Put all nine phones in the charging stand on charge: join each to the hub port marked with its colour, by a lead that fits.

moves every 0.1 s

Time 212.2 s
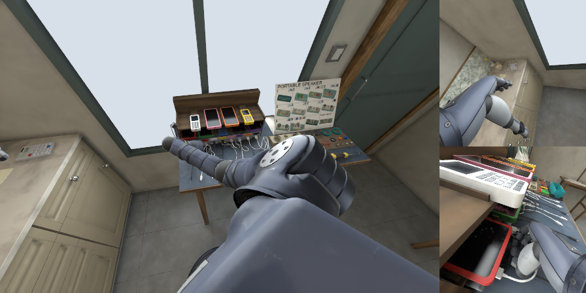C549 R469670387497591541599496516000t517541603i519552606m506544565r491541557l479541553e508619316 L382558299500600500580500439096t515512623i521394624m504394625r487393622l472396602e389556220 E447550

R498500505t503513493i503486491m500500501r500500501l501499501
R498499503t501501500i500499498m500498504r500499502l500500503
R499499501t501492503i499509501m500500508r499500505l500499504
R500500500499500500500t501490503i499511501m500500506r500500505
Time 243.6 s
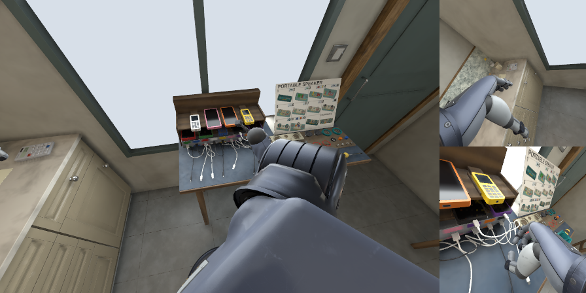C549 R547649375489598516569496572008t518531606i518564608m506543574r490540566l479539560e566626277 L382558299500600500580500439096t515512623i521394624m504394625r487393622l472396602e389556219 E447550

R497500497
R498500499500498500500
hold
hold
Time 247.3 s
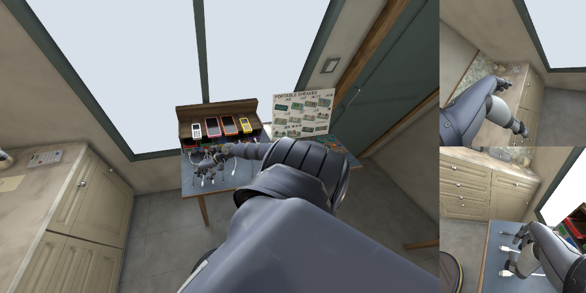C549 R482678342490594469403497523008t518531606i518564608m506543574r490540566l479539560e576601323 L382558299500600500580500439096t515512623i521394624m504394625r487393622l472396602e389556219 E447550

R492513497499485501500
R496510498499491501500
R498508499
R499505499500499500500
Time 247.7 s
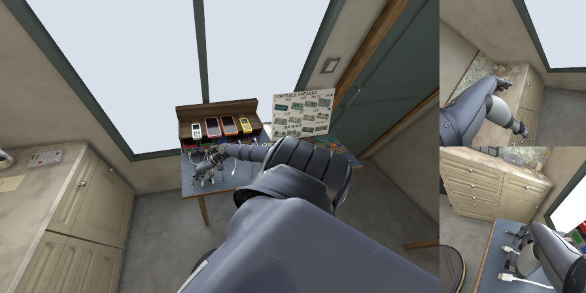C549 R479683340493594466400496508008t518531606i518564608m506543574r490540566l479539560e569606323 L382558299500600500580500439096t515512623i521394624m504394625r487393622l472396602e389556219 E447550

R500502500
hold
hold
R498504500500499500500
R496509499
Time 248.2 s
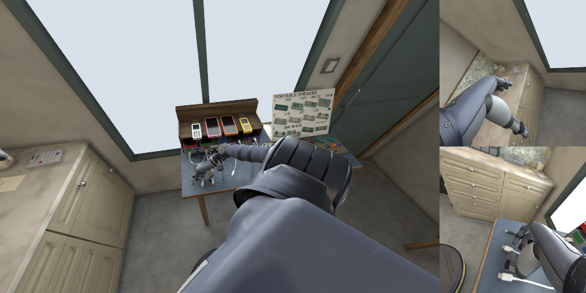C549 R479684341494594466400496507008t518531606i518564608m506543574r490540566l479539560e568607323 L382558299500600500580500439096t515512623i521394624m504394625r487393622l472396602e389556219 E447550

R496511499500499500500
R499511500
R500509500
R500507500
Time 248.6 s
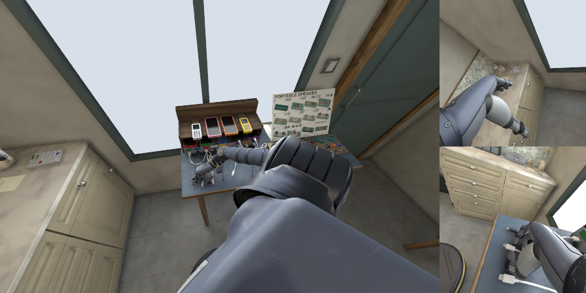C549 R478689340494594466400496506008t518531606i518564608m506543574r490540566l479539560e565610322 L382558299500600500580500439096t515512623i521394624m504394625r487393622l472396602e389556219 E447550

hold
R501504499t499500501i500499500
hold
Rt498500502 L499501501
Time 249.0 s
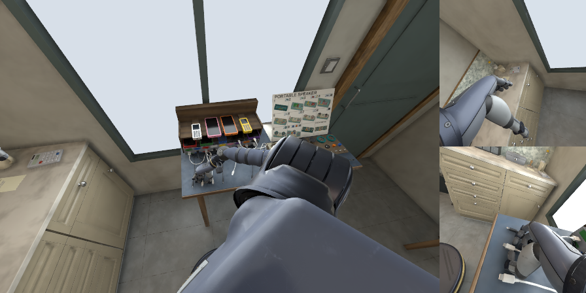C549 R478689341494594466400496506008t519531605i518563608m506543574r490540566l479539560e565610322 L382558299500600500580500439096t515512623i521394624m504394625r487393622l472396602e389556219 E447550

Rt499503502i501495500
Rt499504501
Ri501495500
Ri500495500
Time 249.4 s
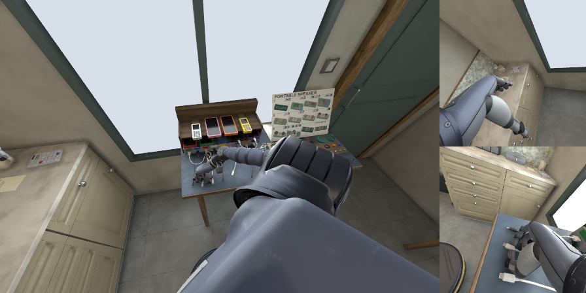C549 R478689341494594466400496506003t519533606i519559608m506543574r490540566l479539560e564610322 L382558299500600500580500439096t515512623i521394624m504394625r487393622l472396602e388556220 E447550

Rt499502501i500497500
Rt499501499i500497498l500500499
Rt500506497i502493496m500500497r500500497l500500497
Rt500510495i502490493
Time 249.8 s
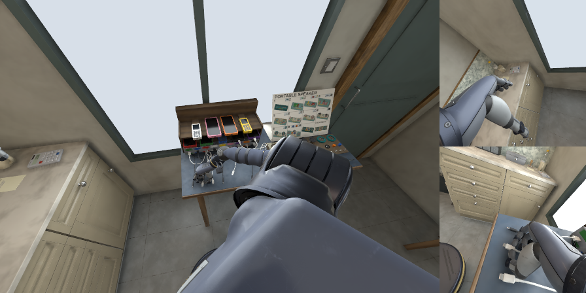C549 R478689341494594466400496506001t519534605i519557608m506543574r490540566l479539559e565610322 L382558299500600500580500439096t515512623i521394624m504394625r487393622l472396602e389556219 E447550

R500502500i502490494m500500497r500500497l501500497
R500500499t500511496i502489494m500500497r500500497l501501497
R500498499m500500497
R500497500t500511495m500500497r500500497l500500498
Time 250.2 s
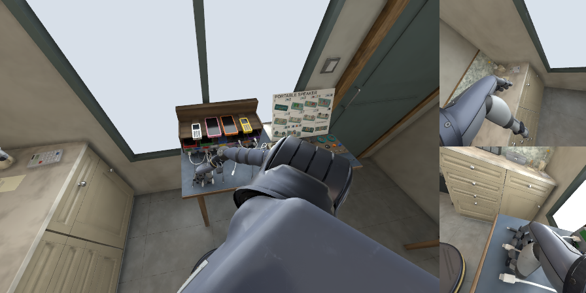C549 R478689340494594466400496506000t518535606i520557608m506544569r490540561l479540555e565610322 L382558299500600500580500439096t515512623i521394624m504394625r487393622l472396602e389556219 E447550

R500496500t500507496i500491495m500500497r500500497l500500498
R500496500t500504498i500494497m500500497l500500498
R500495500m500500497r499501498l500501498
R500494500m500500497
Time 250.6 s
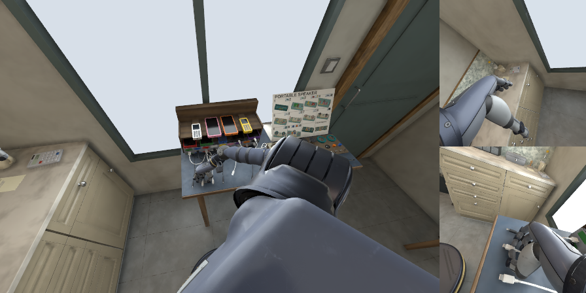C549 R478688340494594466400496506001t518535606i518557608m506544565r491540558l479540553e566609322 L382558299500600500580500439096t515512623i521394624m504394625r487393622l472396602e389556219 E447550

R500493500500503500500m500501498r500501498l500501499
R500491500500507500500
R501489500500514499500
R501488500500522499500r499502499l500501499
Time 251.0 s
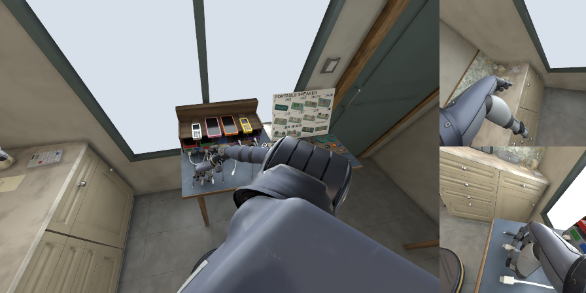C549 R478683341491594467402497518001t518535606i519557608m506545563r490541556l479541551e571606322 L382558299500600500580500439096t515512623i521394624m504394625r487393622l472396602e389556219 E447550

R502488500500527500500
R501488502500529501500t501506497i501493496e520502479
R501488505500530501500t501507496i501492495e514520460
R502490509500531500500t501509496i502491495e505531445
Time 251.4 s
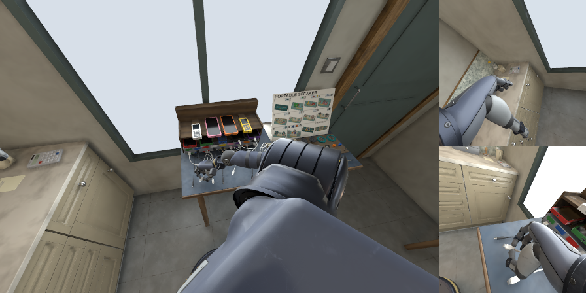C550 R478678342477594474418496557001t518534606i518557608m506545563r490543556l478542550e579607313 L382558299500600500580500439096t515512623i521394624m504394625r487393622l472396602e389556219 E447550

R503491513500532500500t501510495i502490494
R504492515500533500500t501511494i502489493
R505493516500533499500
R505494516500532499500
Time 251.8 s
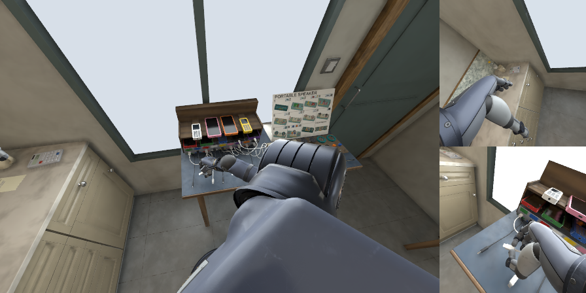C549 R479674348468594486449496586001t518535606i518557608m506545563r490543556l478542550e572622287 L382558299500600500580500439096t515512623i521394624m504394625r487393622l472396602e389556219 E447550

R504495515500532499500e460524457
R503497513499532499500e465517473
R502497513499532499500e470511488
R502497513500532499500e473508497
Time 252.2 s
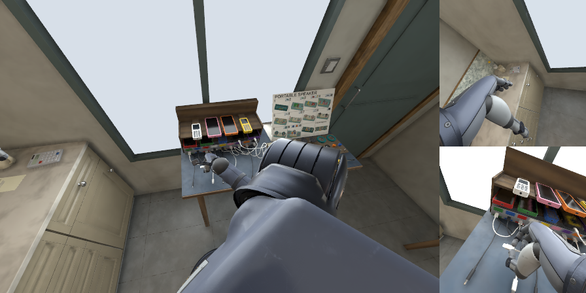C549 R482671356466594504501497600001t518535606i518557608m506545563r490543556l478542550e558629275 L382558299500600500580500439096t515512623i521394624m504394625r487393622l472396602e389556219 E447550

R501498513500532500500e475507505
R501498513500532500500e476506514
R501497514500532499500e476505521
R501497514499532499500e475503527
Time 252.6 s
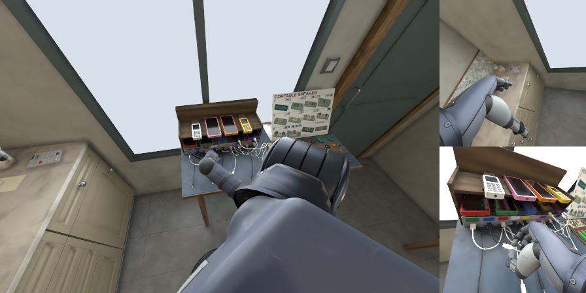C549 R482670362470594518542496590001t518535606i519557608m506545563r490543556l478542550e548632280 L382558299500600500580500439096t515512623i521394624m504394625r487393622l472396602e389556219 E447550

R502498514499532499500e474500531
R502498515499532499500e473498533
R502499516500531500500e470496531
R502499516500530500500e468495527
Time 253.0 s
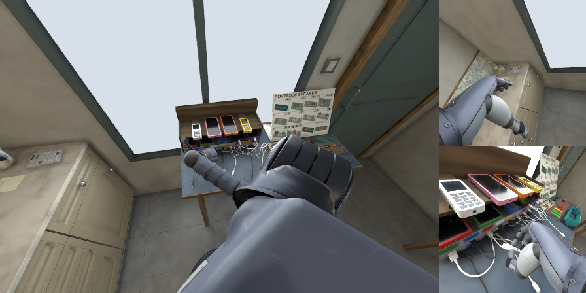C549 R484669370484594531583496555001t518535606i519557608m506545563r490543556l478542550e536631293 L382558299500600500580500439096t515512623i521394624m504394625r487393622l472396602e389556219 E447550

R502499513499526500500e467495519
R501499511499522500500t501510495i502490494e468495513
R501499509500517499500t501506497i501493496m500501499e474494510
R500499508500512499500t501504498i501495497e481495509
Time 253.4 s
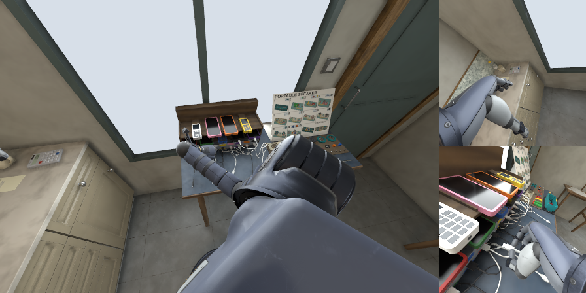C549 R485669376496594534597496524001t518534606i518557608m506545563r490543556l478542550e523629300 L382558299500600500580500439096t515512623i521394624m504394625r487393622l472396602e389556219 E447550

R500500508500507500500
R500500508500503500500
R500500507500501500500
R499499506
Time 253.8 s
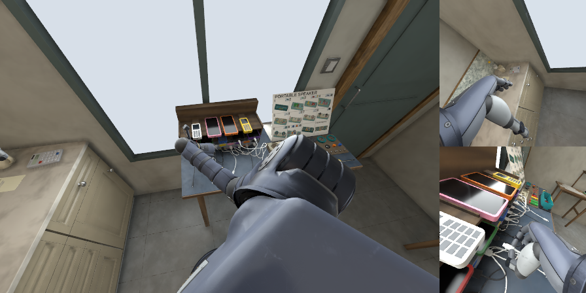C549 R485669379498594535599496516002t519534606i519557608m506546562r490543556l478542550e519627303 L382558299500600500580500439096t515512623i521394624m504394625r487393622l472396602e389556219 E447550

hold
R500500501
hold
hold
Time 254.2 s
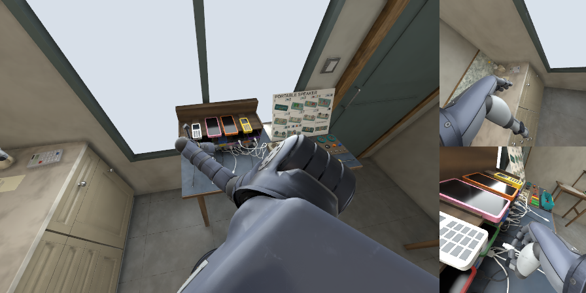C549 R485669380498594535599496517002t519534606i519557608m506546562r490543556l478542550e519627303 L382558299500600500580500439096t515512623i521394624m504394625r487393622l472396602e389556219 E447550

R498500506500499500500
R497501512501498500500
R497501512
R498500509
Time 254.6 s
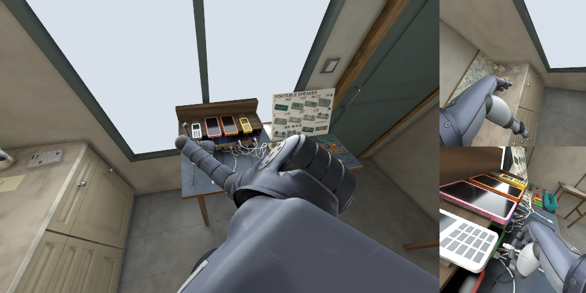C549 R484669384498594535598496518002t519534606i519557608m506546562r490543556l478542550e517626306 L382558299500600500580500439096t515512623i521394624m504394625r487393622l472396602e389556219 E447550

R499499506
R500499504
R500500503
R500500503
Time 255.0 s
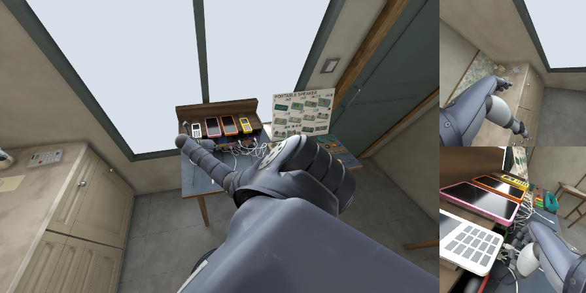C549 R484669386498594535598496518002t519534606i519557608m506546562r490543556l478542550e516625307 L382558299500600500580500439096t515512623i521394624m504394625r487393622l472396602e389556219 E447550

R499499504
R499499504
Rt501506497i501494497m500500501
Rt501507496i501493496
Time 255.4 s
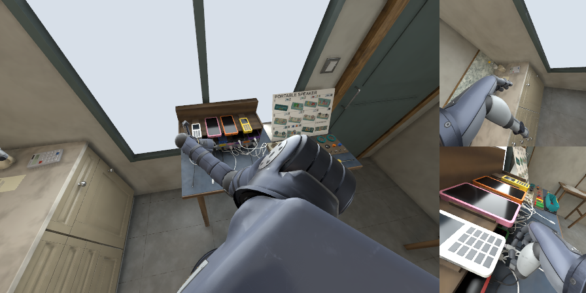C549 R483669387497594535598496518002t518534606i518557608m506546562r490543556l478542550e516625308 L382558299500600500580500439096t515512623i521394624m504394625r487393622l472396602e389556219 E447550

Rt501508496i502492496
Rt501509495i502490495
Rt502513493i503487492m500499500l500500501
Rt503520487i504481486m500499501r500500501
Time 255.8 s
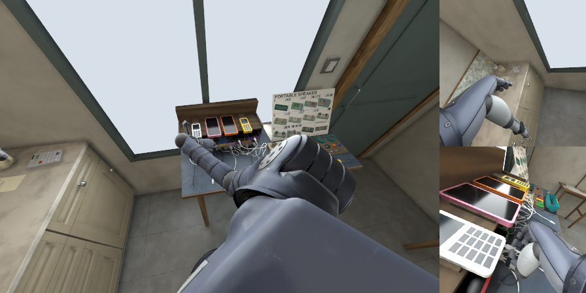C549 R483669387497593535598496518001t518535606i518557608m506545563r490543556l478542551e516625308 L382558299500600500580500439096t515512623i521394624m504394625r487393622l472396602e389556219 E447550

Rt503521486i505480485
R499500502t503522485i505479484m500500499
R499500503500501500500t503523484i505478483r500500499
R499499504500502501500
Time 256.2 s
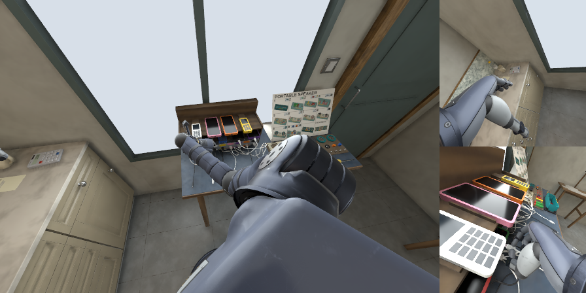C549 R483669387498594535598496517001t518535606i519557609m506545562r490543556l478542551e515624309 L382558299500600500580500439096t515512623i521394624m504394625r487393622l472396602e389556220 E447550

R499499505
R499499504500501500500
R499499504
hold
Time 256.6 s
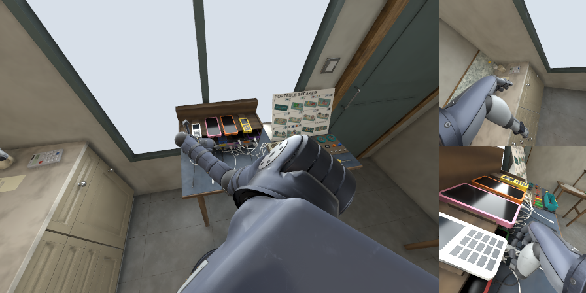C549 R483669388498594535599496516001t518535606i519557609m506545562r490543556l478542551e515624309 L382558299500600500580500439096t515512623i521394624m504394625r487393622l472396602e389556220 E447550

hold
R498499504
R498498504
R498498505500501500500
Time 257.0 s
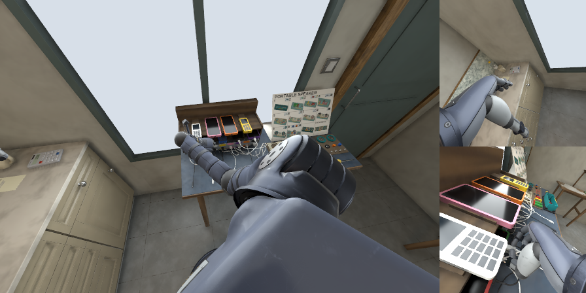C549 R483668388498594535599496516000t518536606i519557609m506545562r490543556l478542551e514624309 L382558299500600500580500439096t515512623i521394624m504394625r487393622l472396602e389556220 E447550

hold
R498500505500501500500
R498500506
R498500506501501500500
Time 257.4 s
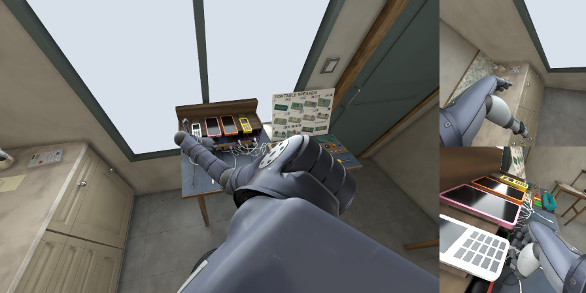C549 R483668389499594535599496514000t518536606i519557609m506545562r490543556l478542551e513623310 L382558299500600500580500439096t515512623i521394624m504394625r487393622l472396602e389556220 E447550

R498500506
hold
R498500504500500501500
hold
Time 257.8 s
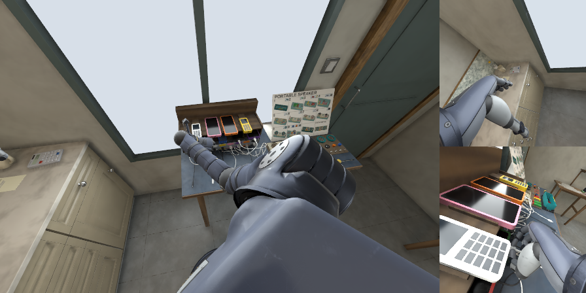C549 R483668389499594535599496513000t517536606i519557609m506545562r490543556l478542551e513623311 L382558299500600500580500439096t515512623i521394624m504394625r487393622l472396602e389556220 E447550

hold
R499500503t502512493i502487492
R499500502t500499500i500499500
R499500501t500498500i499502500
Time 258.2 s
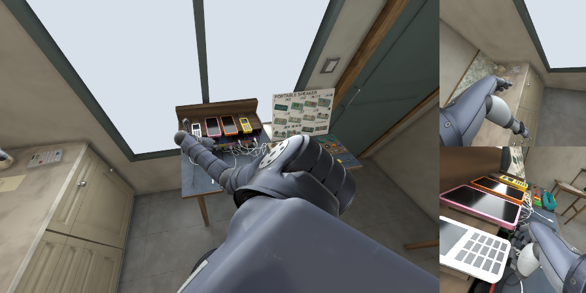C549 R483668389499593535599496513001t517535606i521557609m506545562r490543556l478542551e513623310 L382558299500600500580500439096t515512623i521394624m504394625r487393622l472396602e389556219 E447550

R499499499t500497500i497504500
R500498496t500496500i499505500
R501496494t500496500i498506499m500499503r500499502l500500501
R501495492t500498500i498503499m500499507r500497503l501497503
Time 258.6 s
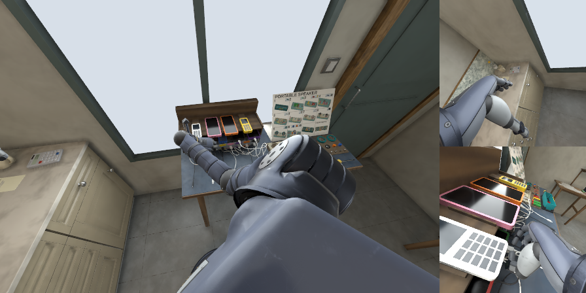C549 R483667387499594535599496513007t517531605i519562609m506544563r490542556l478542552e514623309 L382558299500600500580500439096t515512623i521394624m504394625r487393622l472396602e389556219 E447550

R502496490t500500501m500499509r500498506l501499503
R503497486500497500500r500499504l501498505
R504497482500493500500m500500504
R504497480500484500500r500500502l501499504
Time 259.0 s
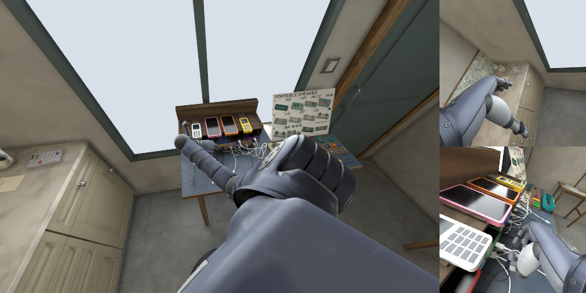C550 R484666381497594535598496518008t517531606i518564608m506543572r490540562l478539557e518627304 L382558299500600500580500439096t515512623i521394624m504394625r487393622l472396602e389556219 E447550

R505498481500474500500m500500502r500500502l500500502e544510485
R506499482500468499500i500499500r500500502l500500502e555506487
R506500482500465500500r500500502e559501489
R506502483500464500500r500500502
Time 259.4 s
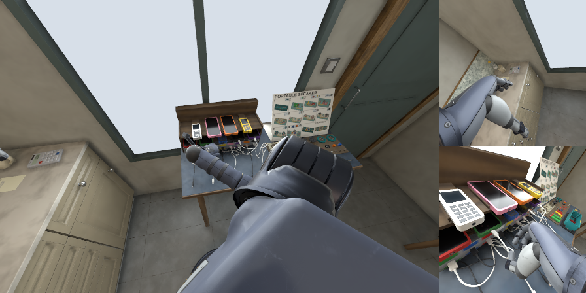C549 R486665372480594529575496565007t517531607i518563608m506543574r490540565l478539560e541629298 L382558299500600500580500439096t515512623i521394624m504394625r487393622l472396602e389556219 E447550

R505503483500463500500
R505504483500463500500
R506505483500464500500e559474507
R506507483499464501500e555467514
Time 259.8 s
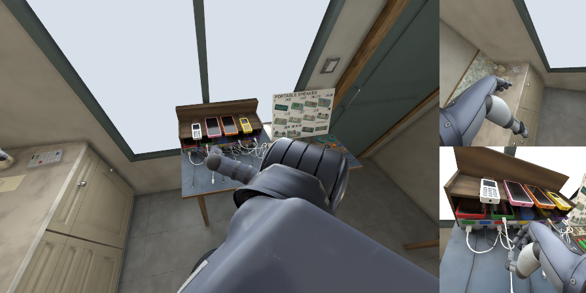C549 R488667364469594514529495596007t517531607i518563608m506543574r490540566l478539560e567622298 L382558299500600500580500439096t515512623i521394624m504394625r487393622l472396602e389556219 E447550

R505508484499463501500e549462519
R505508486500463501500e541459525
R505509487500464500500e532455532
R505509487500464500500e522453539
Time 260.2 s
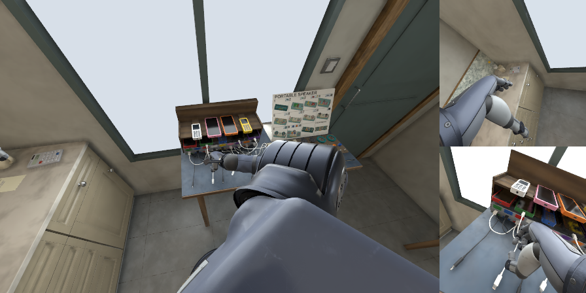C549 R490671356466594495473496596007t517531607i518563608m506543574r490540566l478539560e584605308 L382558299500600500580500439096t515512623i521394624m504394625r487393622l472396602e389556219 E447550

R503509488500463501500
R502509490499463501500
R503508492499465500500
R503505496500475500500
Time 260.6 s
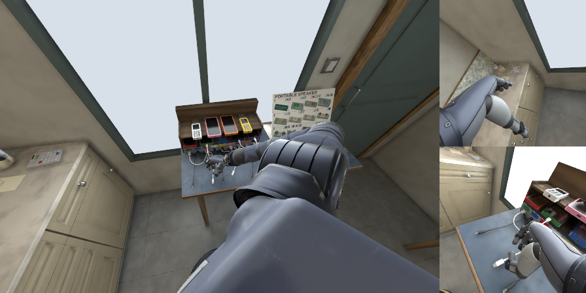C549 R491675350473594478431496572007t517531607i518563608m506543574r490540566l478539560e584584329 L382558299500600500580500439096t515512623i521394624m504394625r487393622l472396602e389556219 E447550

R502503500500484500500
R501502499500487500500
R501501499500487500500
R501503498500488500500
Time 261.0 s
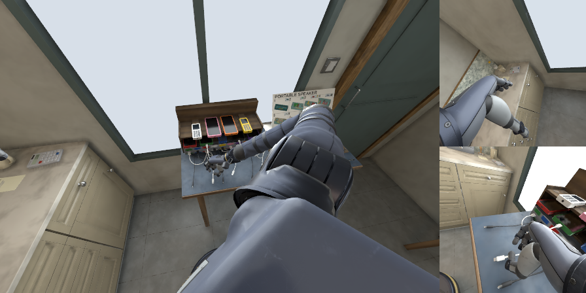C549 R491676349479594473415496552007t517531607i518563608m506543574r490540566l478539560e577576339 L382558299500600500580500439096t515512623i521394624m504394625r487393622l472396602e389556219 E447550

R501503498501488500500
R502504496500486500500
R502504497500485500500e482494512
R502504496500484499500e486498508
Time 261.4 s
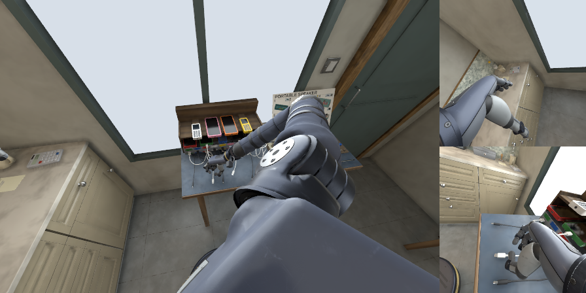C549 R492678347485594469406495533007t517531607i518563608m506543574r490540566l478539560e570572345 L382558299500600500580500439096t515512623i521394624m504394625r487393622l472396602e389556219 E447550

R502505494499484499500
R500506495500481500500
R500507495500477500500
R500507496500480500500
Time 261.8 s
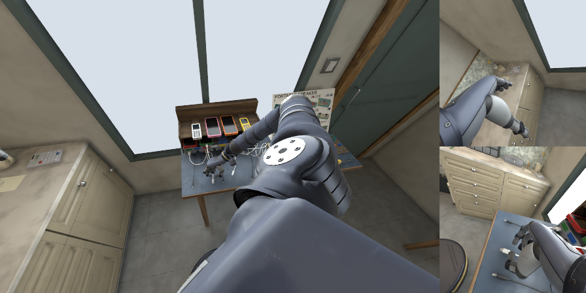C549 R493681345495594466400496503007t517531607i518563608m506543574r490540566l478539560e563573348 L382558299500600500580500439096t515512623i521394624m504394625r487393622l472396602e389556219 E447550

R500506497500486500500
R501506498500491499500
R500505499
R500503499500499500500
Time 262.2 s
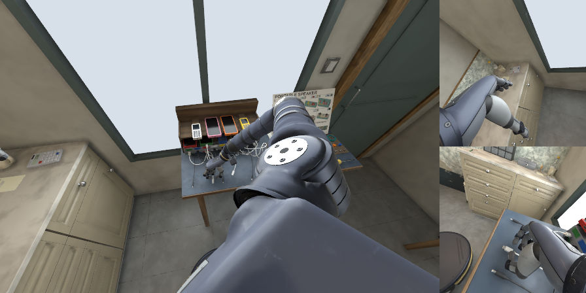C549 R493683344499594466400496492007t517531607i518563608m506543574r490540566l478539560e558575349 L382558299500600500580500439096t515512623i521394624m504394625r487393622l472396602e389556219 E447550

R500502500
hold
hold
R497505500500504500500
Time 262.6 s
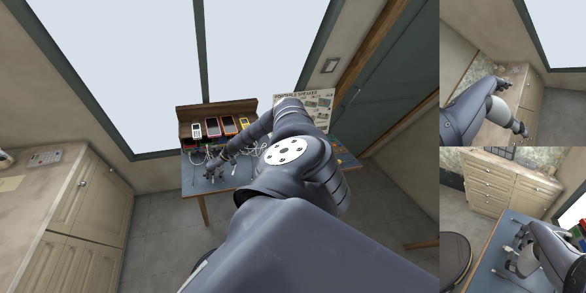C549 R493684344499594466400496493007t517531607i518563608m506543574r490540566l478539560e558575348 L382558299500600500580500439096t515512623i521394624m504394625r487393622l472396602e389556219 E447550

R496509499500507500500
R497511499
R499511500
R500509500
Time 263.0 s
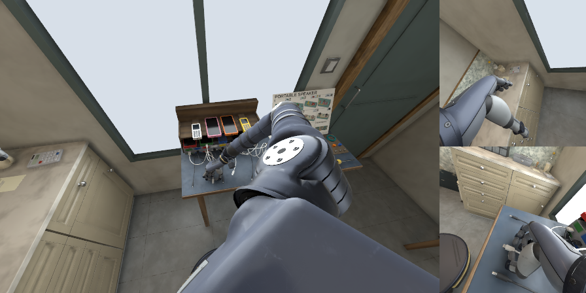C549 R492689344497594466400496498007t517531606i518563608m506543574r490540566l478539560e557579348 L382558299500600500580500439096t515512623i521394624m504394625r487393622l472396602e389556219 E447550

R500507499
R501505500
hold
hold
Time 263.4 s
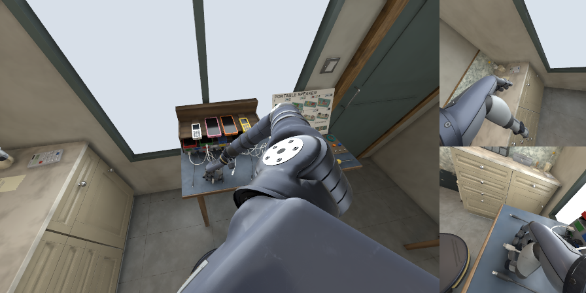C549 R492689345497594466400496498006t518532605i518563608m506543574r490540566l478539560e556580348 L382558299500600500580500439096t515512623i521394624m504394625r487393622l472396602e389556220 E447550

Rt499499502
Rt499503502i500496500
Rt500504501i501495500
R500504499t499504501i500495500
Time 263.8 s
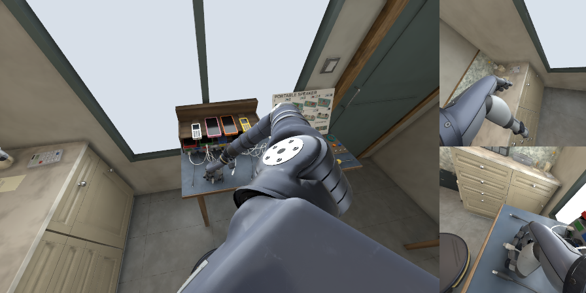C549 R492689345497594466400496498002t519534605i518559608m506543574r490540566l478539560e556580348 L382558299500600500580500439096t515512623i521394624m504394625r487393622l472396602e388556220 E447550

Ri501495500
Rt499499500i500499499
Rt500503498i501495497m500500498r500500498l501500498
Rt500508496i501492495m500500497r500500497
